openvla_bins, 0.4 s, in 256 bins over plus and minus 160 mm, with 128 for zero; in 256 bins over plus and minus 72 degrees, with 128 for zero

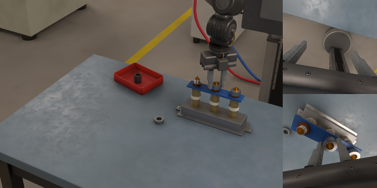R 251 -34 1584, 1 83 56, 97 -13 18, 33. L 648 -144 1533, 1 83 55, -89 -25 39, 110. Base. Camera 1851, -1 -83 -55

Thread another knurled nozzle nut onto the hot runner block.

128 128 128 128 166 153 99 128 128 128 128 128 128 255 128 128 128
